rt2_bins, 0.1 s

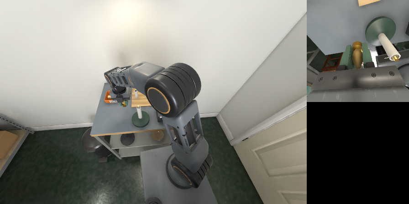R 437 247 152, 0 0 -100, -14 -99 0, 22. Base. Camera 14 152 652, 61 -12 -78, -19 -98 0

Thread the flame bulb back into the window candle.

0 123 119 138 129 128 143 221 128 128 128
